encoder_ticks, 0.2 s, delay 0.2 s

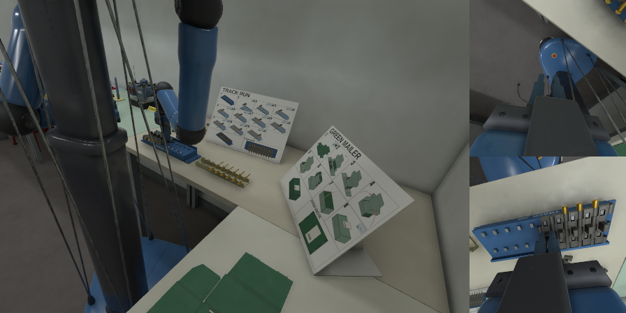R joints -45 3 104 0 -107 -114, 344 46 59, 0 1 -100, 36 93 0, 7. L joints 2 -42 143 0 -101 -2, 185 220 89, 0 0 -100, 0 -100 0, 17. Torso joints 719. Base. Camera -556 -468 547, 86 16 -49, 24 -97 9
1541,2085,3231,2053,829,745,7,2075,1574,3671,2048,898,2021,17,719,0,0,2048

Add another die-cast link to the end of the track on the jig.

1541,2083,3229,2053,833,745,18,2075,1574,3672,2048,898,2021,17,719,0,0,2048
